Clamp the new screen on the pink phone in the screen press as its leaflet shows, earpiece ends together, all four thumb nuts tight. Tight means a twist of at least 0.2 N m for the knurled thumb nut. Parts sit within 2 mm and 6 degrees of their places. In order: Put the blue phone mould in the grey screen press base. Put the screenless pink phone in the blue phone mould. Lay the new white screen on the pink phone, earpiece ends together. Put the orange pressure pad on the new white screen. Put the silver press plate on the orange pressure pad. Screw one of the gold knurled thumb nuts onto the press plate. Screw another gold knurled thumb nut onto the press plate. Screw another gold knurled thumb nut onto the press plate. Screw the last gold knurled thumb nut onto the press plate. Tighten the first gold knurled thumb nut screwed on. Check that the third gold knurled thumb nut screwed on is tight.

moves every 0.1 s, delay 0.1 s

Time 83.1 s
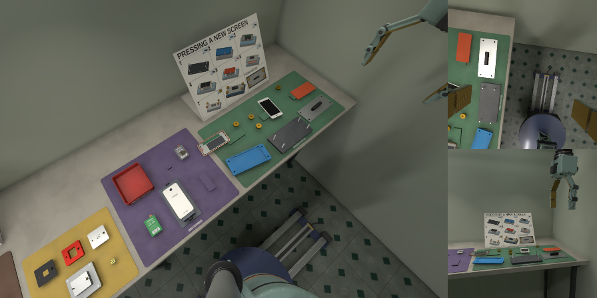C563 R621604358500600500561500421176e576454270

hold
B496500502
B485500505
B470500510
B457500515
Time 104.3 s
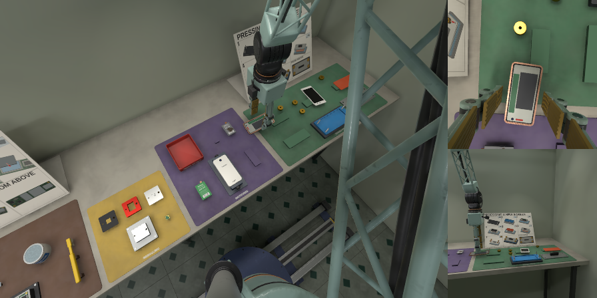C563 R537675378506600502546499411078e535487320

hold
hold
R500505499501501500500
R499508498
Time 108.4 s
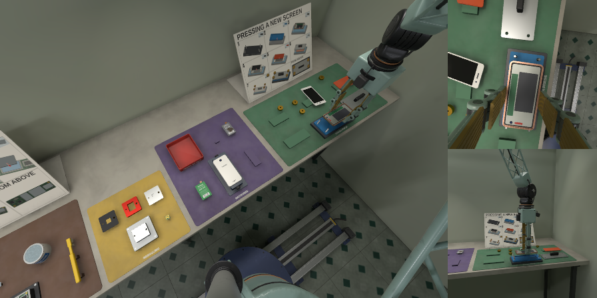C563 R621665380500600500553500415063e591489312

R499512500503500500500
R500516500504500500500
R500514500504500500500
R500512500
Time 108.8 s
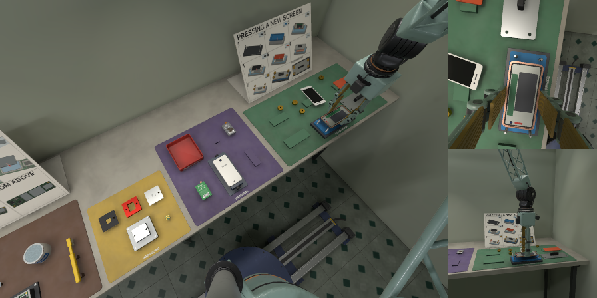C563 R621670380500600504553503415063e592491313

R499508500
R500503499
R500501497
R500501498499500500500
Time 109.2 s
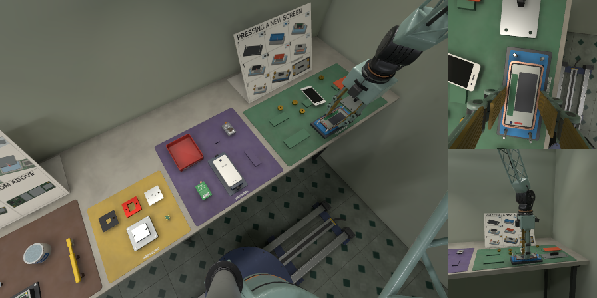C563 R621673380500600505553504415063e593492314

R500502500497500500500
R500503501496500500500
R500503502497500500514
R500502501498500500510
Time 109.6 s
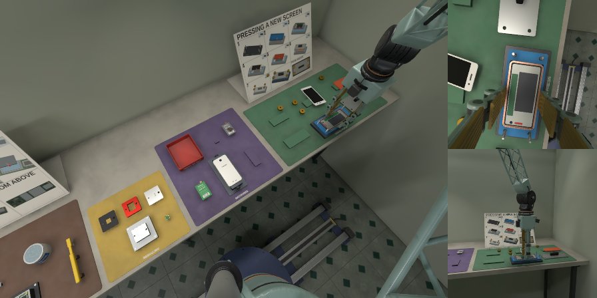C563 R621674379500600501553501415063e593494315

hold
hold
hold
hold
R499493500
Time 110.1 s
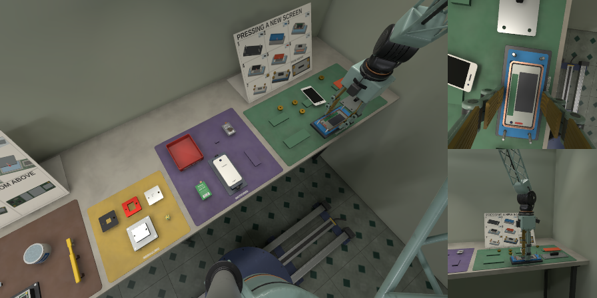C563 R621675380500600500553500415074e593495316

R499484501
R498472505500495500500
R496468512499489500500
R492477521498480500500
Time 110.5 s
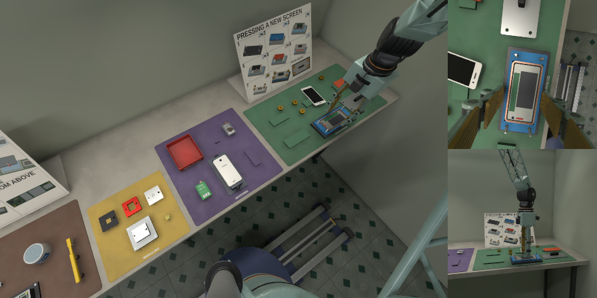C563 R621668381500600500555500417074e591491313

R489492529497472499500
R488500533496469499500
R487501533497469499500
R487501534498468500500
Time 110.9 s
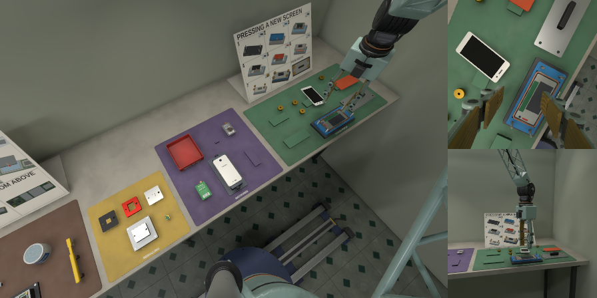C563 R617662392502600496582497442074e586493317

R487501533498468500500
R488501534497469500500
R488501533497470500500
R488503533498469500500
